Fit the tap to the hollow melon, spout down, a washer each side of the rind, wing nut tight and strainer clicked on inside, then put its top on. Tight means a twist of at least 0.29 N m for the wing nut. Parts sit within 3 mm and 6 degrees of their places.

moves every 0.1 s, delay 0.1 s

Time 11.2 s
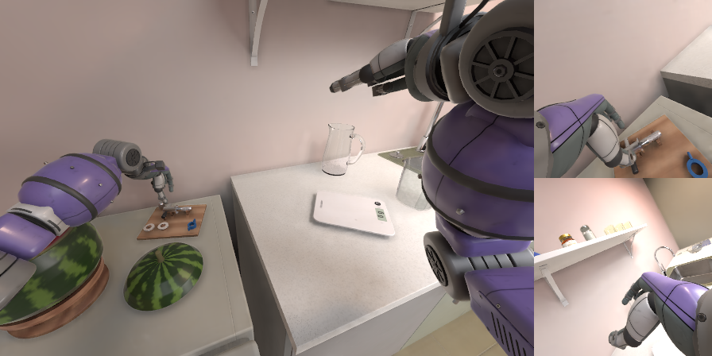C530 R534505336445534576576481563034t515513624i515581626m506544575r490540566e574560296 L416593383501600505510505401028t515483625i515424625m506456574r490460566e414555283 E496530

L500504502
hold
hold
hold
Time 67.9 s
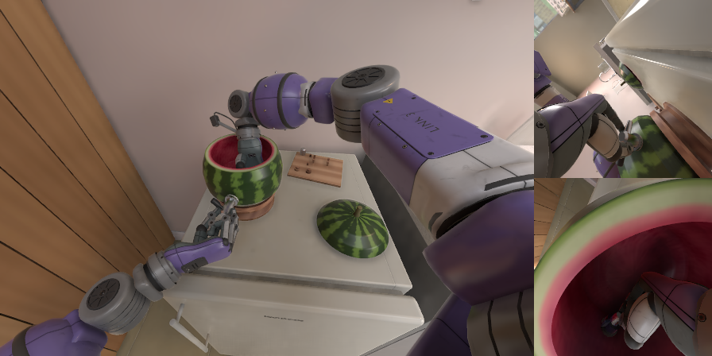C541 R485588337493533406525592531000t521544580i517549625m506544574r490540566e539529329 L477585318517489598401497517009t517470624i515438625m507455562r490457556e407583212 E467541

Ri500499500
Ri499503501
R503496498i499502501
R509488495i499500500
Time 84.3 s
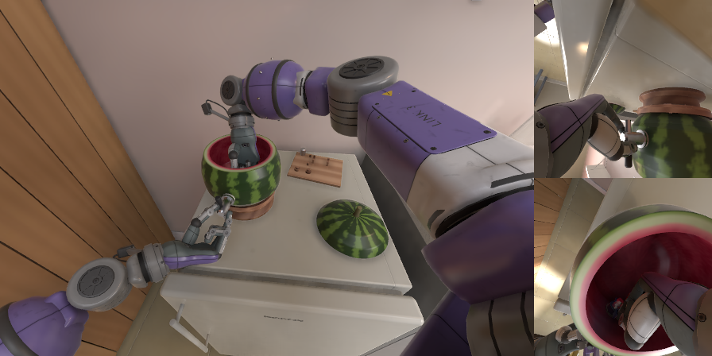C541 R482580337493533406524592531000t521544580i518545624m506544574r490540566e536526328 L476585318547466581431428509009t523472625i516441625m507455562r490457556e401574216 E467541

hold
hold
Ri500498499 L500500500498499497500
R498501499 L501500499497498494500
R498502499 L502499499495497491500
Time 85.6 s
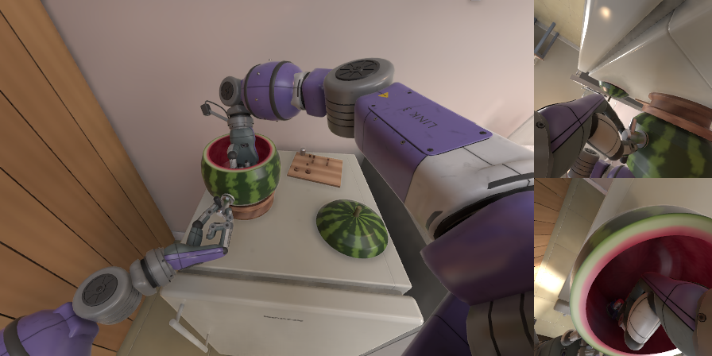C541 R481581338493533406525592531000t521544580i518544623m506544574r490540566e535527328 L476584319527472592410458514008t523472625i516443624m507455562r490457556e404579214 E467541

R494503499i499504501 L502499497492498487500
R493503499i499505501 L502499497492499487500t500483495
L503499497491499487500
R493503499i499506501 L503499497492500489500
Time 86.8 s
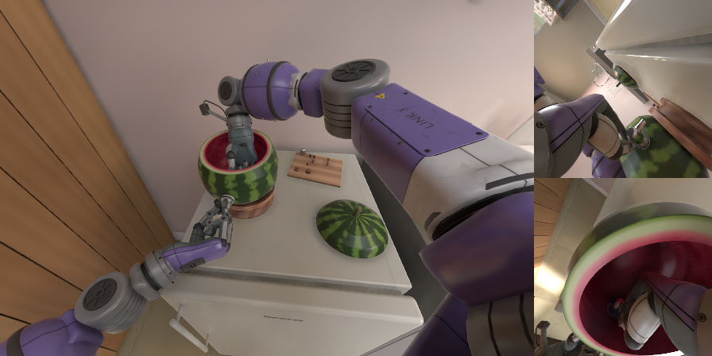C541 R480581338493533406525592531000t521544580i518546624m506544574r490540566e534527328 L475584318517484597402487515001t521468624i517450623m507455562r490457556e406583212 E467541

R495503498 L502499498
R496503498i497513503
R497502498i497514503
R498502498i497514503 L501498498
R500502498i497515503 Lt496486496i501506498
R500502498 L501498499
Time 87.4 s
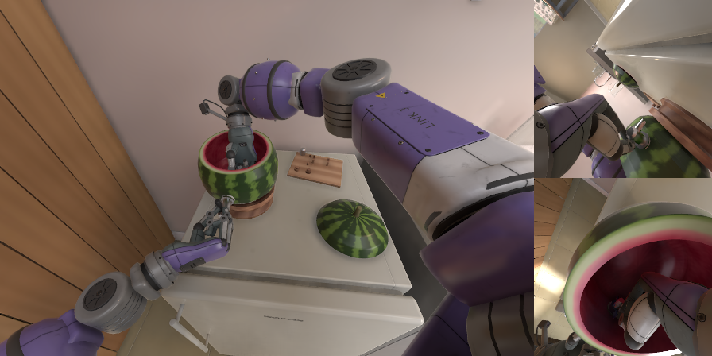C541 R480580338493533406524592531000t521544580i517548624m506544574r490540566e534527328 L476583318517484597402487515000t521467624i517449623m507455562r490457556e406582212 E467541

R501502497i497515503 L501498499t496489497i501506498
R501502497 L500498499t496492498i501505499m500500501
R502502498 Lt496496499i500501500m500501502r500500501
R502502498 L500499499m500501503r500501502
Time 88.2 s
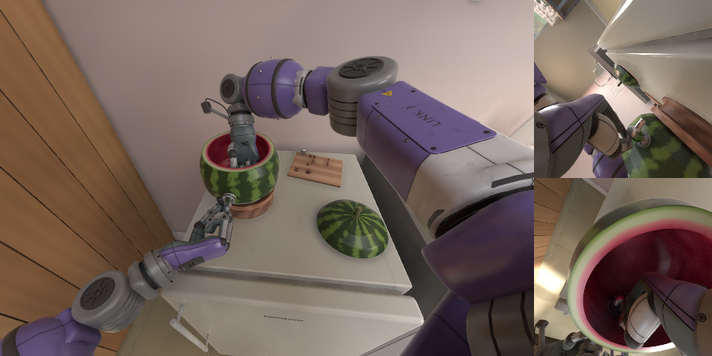C541 R481579338493534406524592531000t521544580i517552626m506544574r490540566e536526329 L476582318517484597402487515000t518463624i517447625m507456566r490458559e406582212 E467541

Ri498509501
L500501499
hold
Ri498507501
Lm500500501
Ri499506501 Lt498500499i500499499m499500502r500501502
Lt498508501i499489501m499500505r500501504
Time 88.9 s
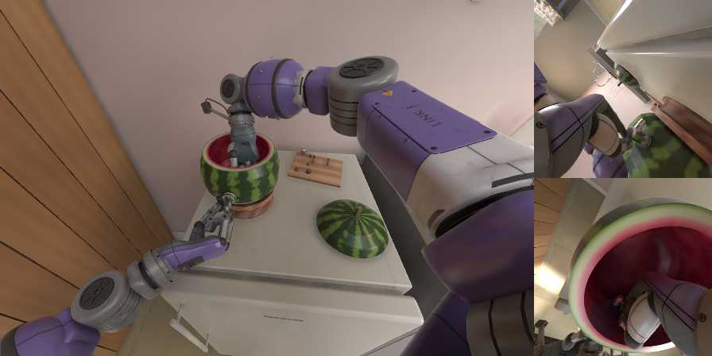C541 R481579338493533406524592531000t521544580i516553626m506544574r490540566e536526329 L476582318517484597402487515000t518464624i517447625m507456567r490458560e405582212 E467541

R500501500i499505501 Lt497514501i498482501m500500505r500501505
Ri499505501 Lt498514501i498483501m500501504r500501504
Ri499504500 Li499491500m500500502
Lt500503500r500500501
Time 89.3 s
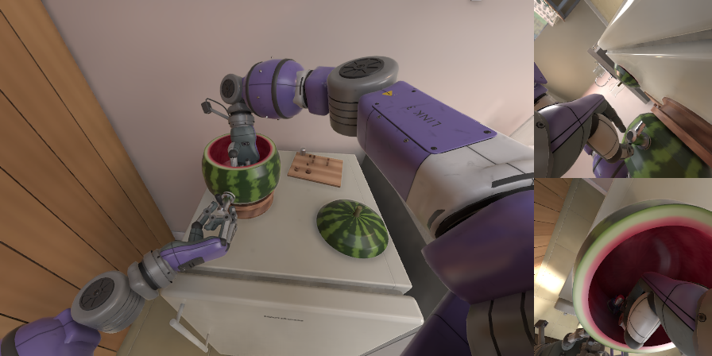C541 R481579338493533406524592531000t521544580i516552626m506544574r490540566e536526329 L476582318517484597402487515017t515476625i515431626m506456573r490460565e405582212 E467541

Ri499503500
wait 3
R500500500
R500499501i499503500
R500498501
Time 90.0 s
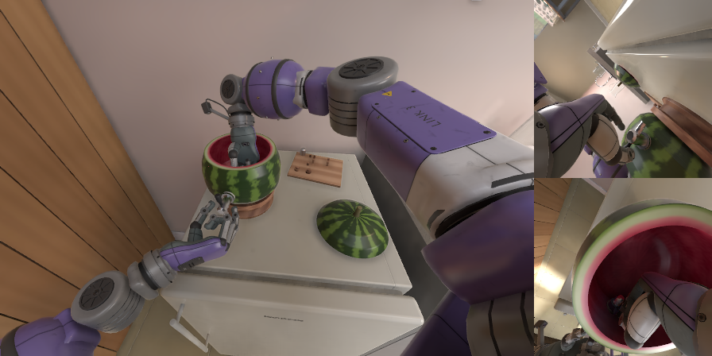C541 R481579338493533406524592531000t521544580i517551625m506544574r490540566e536526329 L476582318517484597402487515022t515479625i515428626m506456574r490460566e405582212 E467541

R500498501i500498500 L500499500
R500498501i500498499
R501498501
R500498501 L500502500500501501500
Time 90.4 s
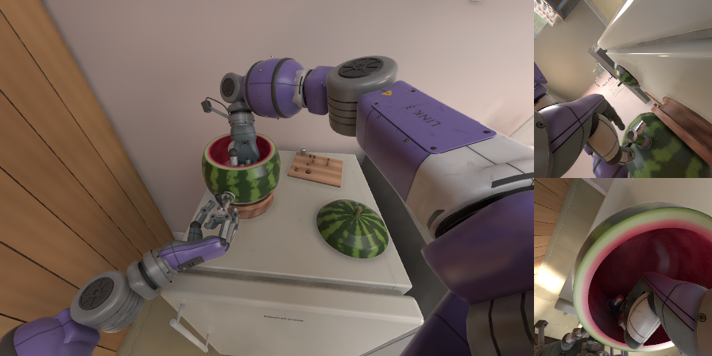C541 R482579338493533406524592531000t521544580i517548624m506544574r490540566e536526328 L476582318517484597402487515022t515479625i515428626m506456574r490460566e405581212 E467541

L499504501501501503500
L499508502501502505500
L499511502502503508500
L499513502502504509500
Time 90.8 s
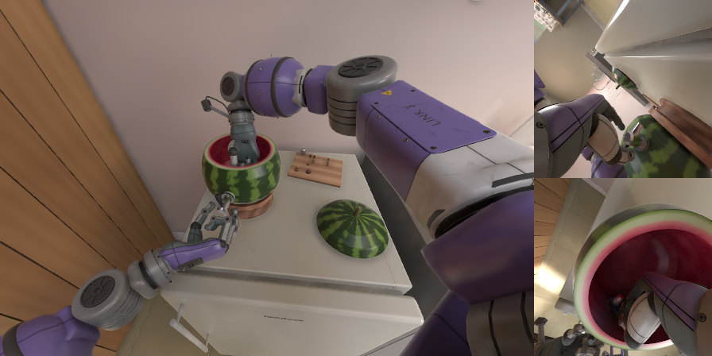C541 R481578338493533406524592531000t521544580i517548624m506544574r490540566e536526328 L476585319521483596404480518022t515479625i515428626m506456574r490460566e405580213 E467541

L498514502502504509500
L499513502502504509500
L500512502502504509500
L502511501502504509500
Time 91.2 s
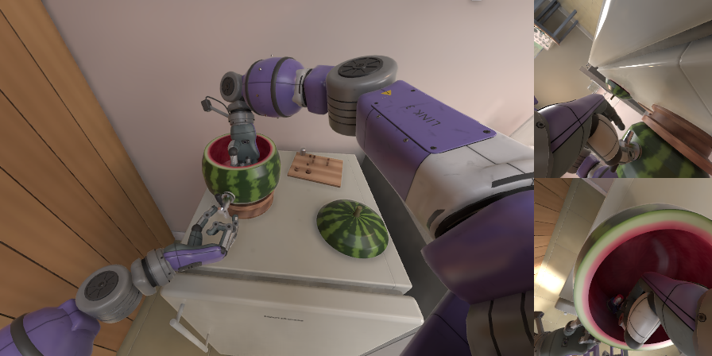C541 R481578338493533406524592531000t521544580i517548624m506544574r490540566e536526328 L475590319528484595407469522022t515479625i515428626m506456574r490460566e404579214 E467541

L503510501502503509500
L504509500502503508500e496490509
L503507501502503507500e496491509
L502505501501502505500e498494506
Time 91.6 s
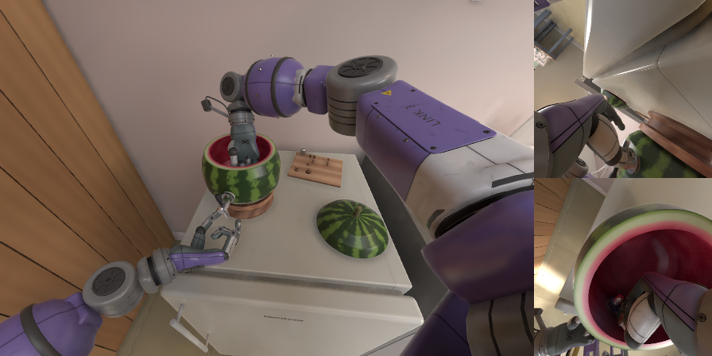C541 R481578338493533406524592531000t521544580i517548624m506544574r490540566e536526328 L477594319535484592414456525022t515479625i515428626m506456574r490460566e403575218 E467541

hold
hold
hold
hold
R500501500 L501500500
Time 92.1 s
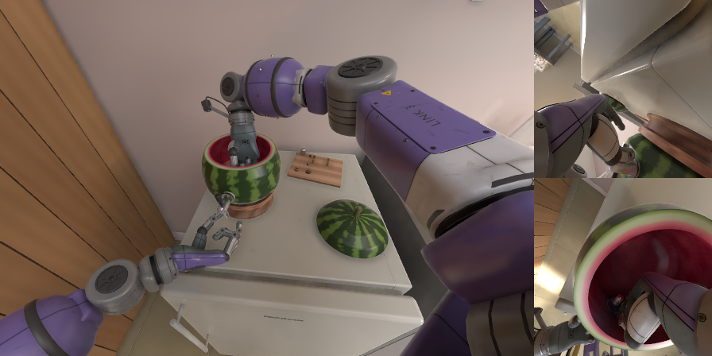C541 R481578338493533406524592531000t521544580i517548624m506544574r490540566e536526329 L477595320536485592415455526022t515479625i515428626m506456574r490460566e403575219 E467541

R500502501
R499503501 L502500499
R499503501 L502499499
R498503501 L502499499
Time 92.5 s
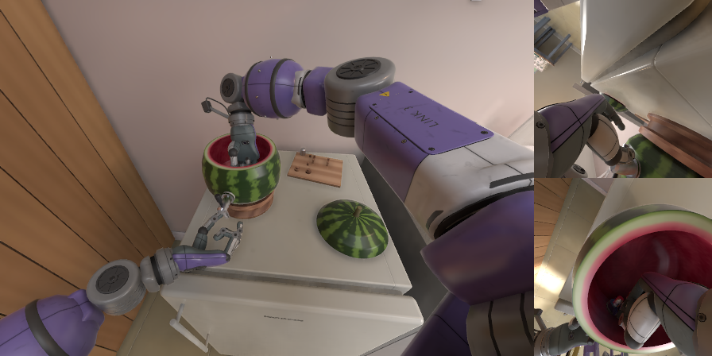C541 R481579339493533406525592531000t521544580i517548624m506544574r490540566e535527328 L478595319536485592415455526022t515479625i515428626m506456574r490460566e403575219 E467541

R498502501i499504502 L502499499
R497501501 L503499499
R496501501i499503501 L503499500t499498499
R495502501i500501501 L504499500
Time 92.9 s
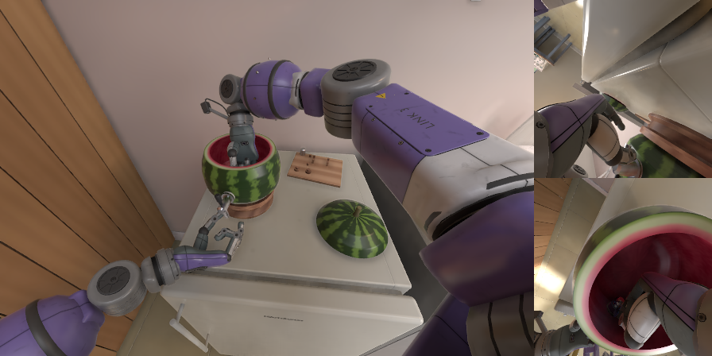C541 R481580339494533406525592531000t521544580i517548624m506544574r490540566e533527328 L478594319536485592415455526024t517481625i515428626m506456574r490460566e402575220 E467541

R495502501 L505500499t497496499
R494501501i500501500 L505500498t496495499
R493501502i500501500 L505499498t495493499
R492501502 L506499499t494491499
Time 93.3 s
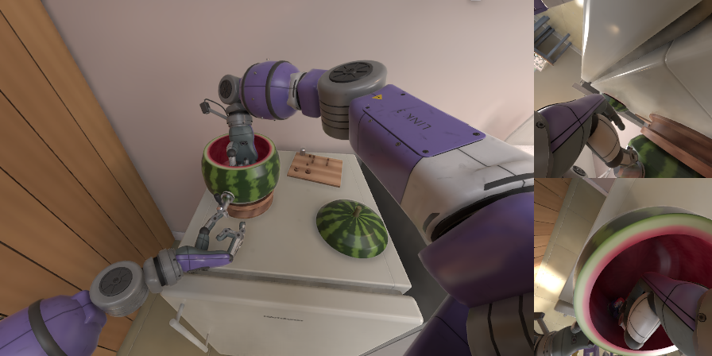C541 R480580339494533406525592531000t521544580i517547624m506544574r490540566e532528328 L479594319535485592415455525028t519485625i515428626m506456574r490460566e402575220 E467541

R492501502i500502501 L507499499t494489499
R492501502 Lt492488499
Lt492485498
Lt491484498
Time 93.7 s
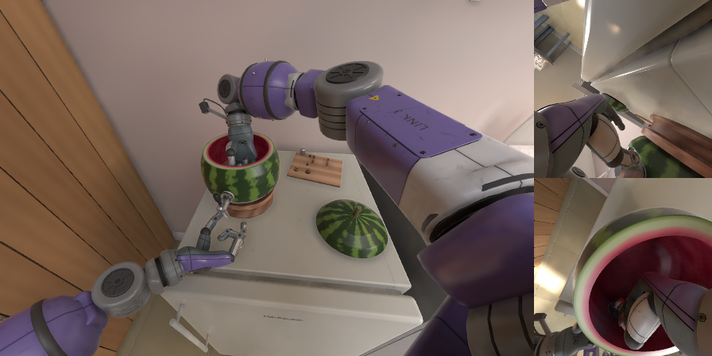C541 R480580340494533406525592531000t521544580i517547624m506544574r490540566e531528328 L480594319535485593414455525029t519486625i515428626m506456574r490460566e402575220 E467541

R492502501501501501500 Lt490483497
Lt490482497
Lt489481496
Ri500503501 Lt489480496
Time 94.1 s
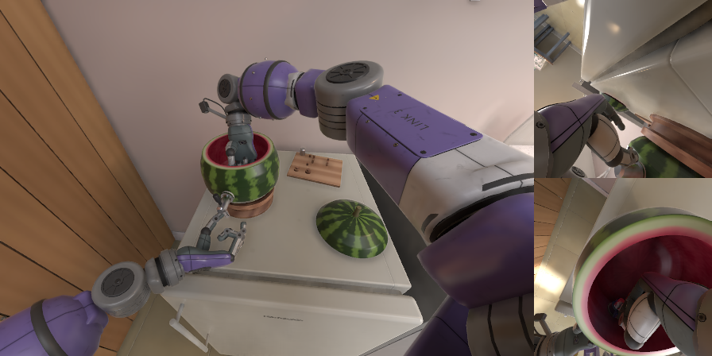C541 R480580340494533406525592531000t521544580i517547624m506544574r490540566e531528328 L480594319535485593414455525027t518484625i515428626m506456574r490460566e402575220 E467541

Lt489480495
Lt489480495
hold
Ri499504501 Lt490481495
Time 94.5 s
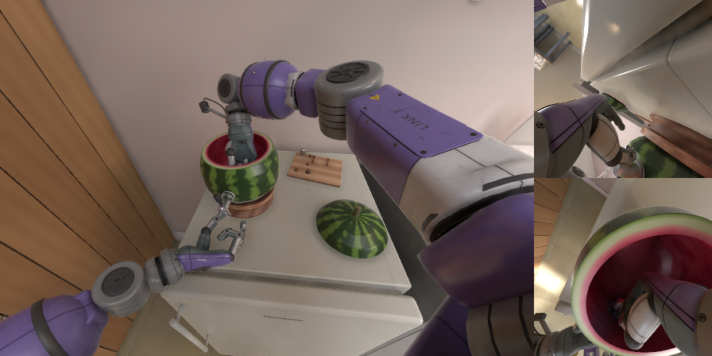C541 R480579340494533406525592531000t521544580i517546624m506544574r490540566e531528328 L479594319535485593414455525023t516480625i515428626m506456574r490460566e402575220 E467541

Lt490481495
Ri499505502
hold
Ri499506502 Lt490482495
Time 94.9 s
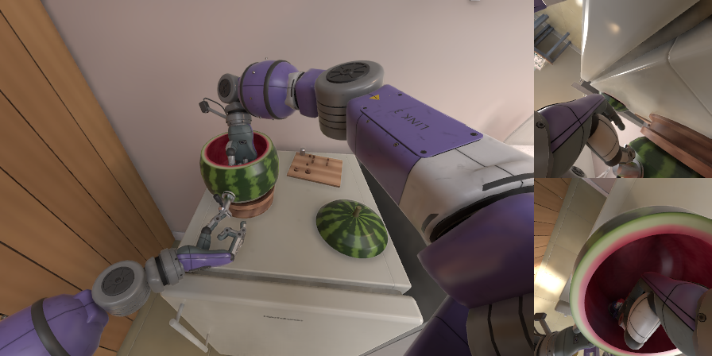C541 R480579340494533406525592531000t521544580i517546624m506544574r490540566e531528328 L480594320535485593414455525022t515479624i515428626m506456574r490460566e402575220 E467541

Ri499506502
R492503500
hold
Ri499506502
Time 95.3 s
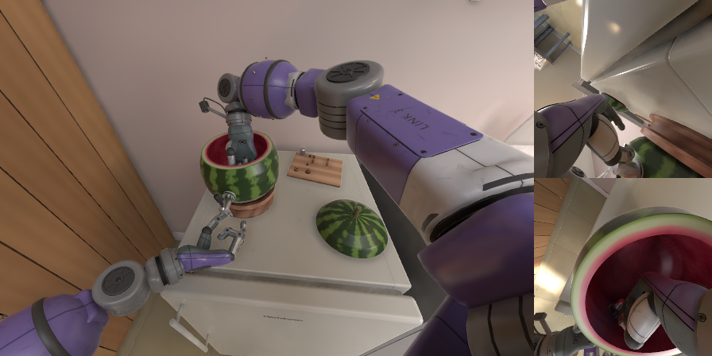C541 R480579340494533406525592531000t521544580i517546624m506544574r490540566e531527328 L480594320535485593414455525020t515477624i515428626m506456574r490460566e402574220 E467541

Ri499507502 Lt491484495
L505499496
R491503500 L506499496t491485495
Ri499508502
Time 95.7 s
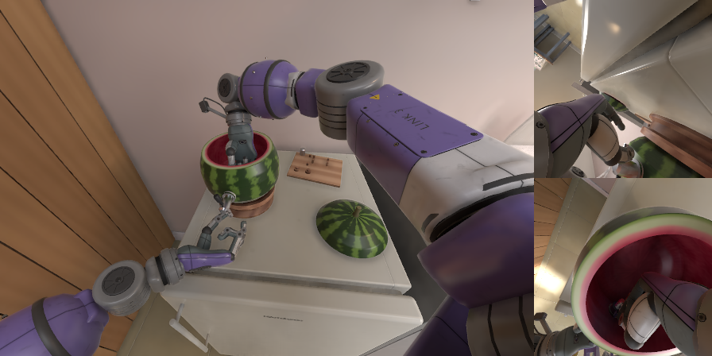C541 R480579340494533406525592531000t521544580i517546624m506544574r490540566e531527328 L480594319535485593414455525020t515477624i515428626m506456574r490460566e402574221 E467541

R490504501 L507498496
Lt491485496
L506498497
R491504501
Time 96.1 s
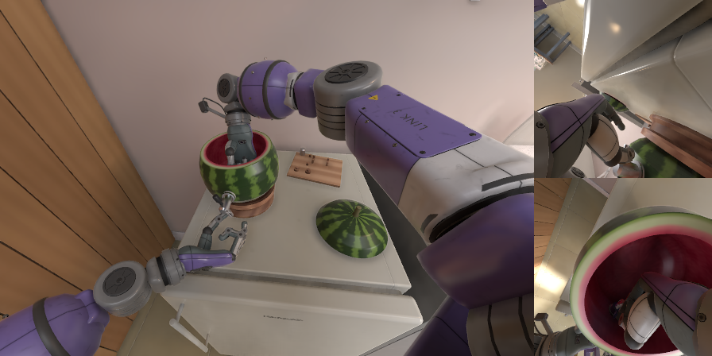C541 R479579340494533406525592531000t521544580i518545624m506544574r490540566e531528328 L480594319535486593414455525021t515478624i515428626m506456574r490460566e402574221 E467541

Lt491485496
hold
Ri499510503
R493503500
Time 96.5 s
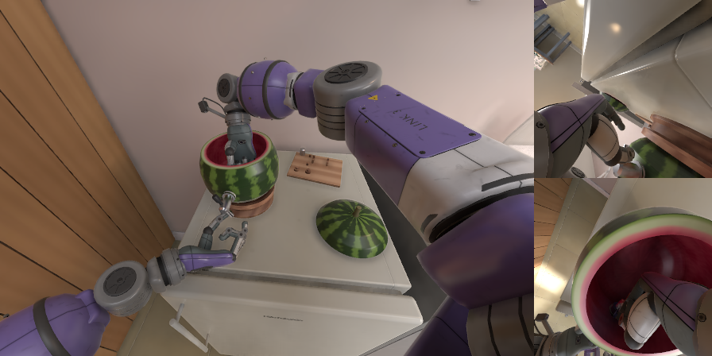C541 R479579340494533406525592531000t521544580i518546624m506544574r490540566e531528328 L481594319535486593414455525021t515478624i515428626m506456574r490460566e402574221 E467541

R494503500i499511503 L503499498t491486496
R495502500 L502499498
R497502500i499510503 L501499498
R498502499 L500500498t491488496
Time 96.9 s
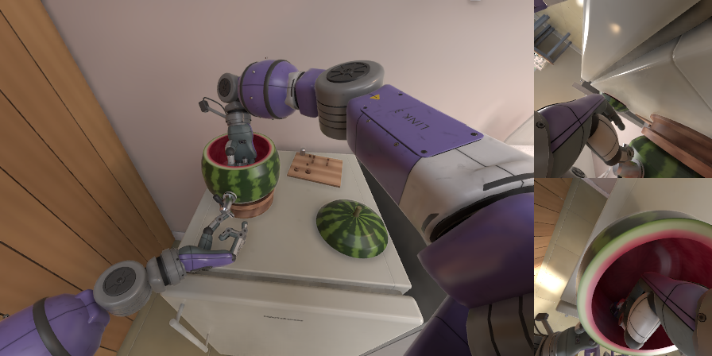C541 R479579340493533406525592531000t521544580i517549625m506544574r490540566e532527328 L480594319535485593414455525019t514476624i515428626m506456574r490460566e402574221 E467541

R499501499 L500500498t492490497
R500501499i499508502 L500500498
R501501499i499509502 L499500498t495494498
R502501499i499510503 L499500499t496496499
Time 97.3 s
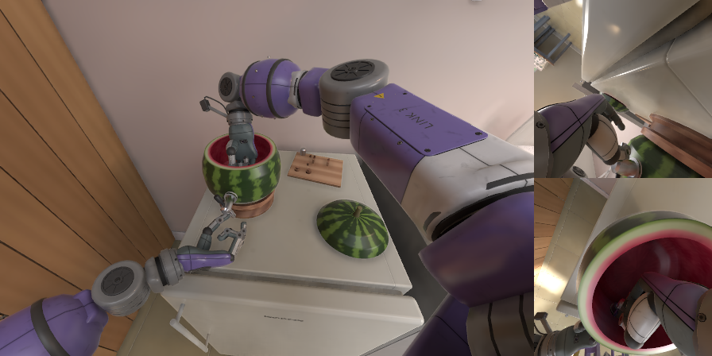C541 R480579340493534406524592531000t521544580i517549625m506544574r490540566e533527328 L480594319536485592415455526014t511471623i515428626m506456574r490460566e403575220 E467541

R503500499i498512503 L499500499t498499499
Ri499506502 L499500500t499502500
Lt501504501
R501502500i499504501 Lt505507502
